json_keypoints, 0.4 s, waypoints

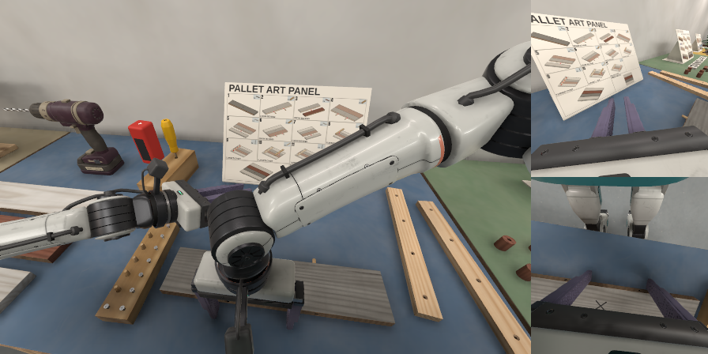R 289 25 15, 0 -1 -100, 12 99 -1, 128. L 527 56 96, 58 -74 -34, -74 -66 17, 22. Base. Head 0 40. Camera 155 0 454, 77 0 -64, 0 -100 0
{"right": {"points": [289.5, 26.1, 134.5, 280.5, -48.0, 15.0, 298.4, 98.7, 14.1]}, "left": {"points": [457.4, 144.6, 136.0, 511.8, 42.1, 99.1, 542.8, 69.6, 92.1]}, "base": [0.0, 0.0, 0.000], "head": [-0.001, 0.699]}

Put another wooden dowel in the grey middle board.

{"right": {"points": [289.5, 25.8, 134.3, 281.1, -47.4, 14.1, 297.7, 99.5, 14.5]}, "left": {"points": [461.8, 292.2, 118.4, 476.7, 173.4, 95.7, 516.6, 186.3, 93.3]}, "head": [-0.002, 0.699]}
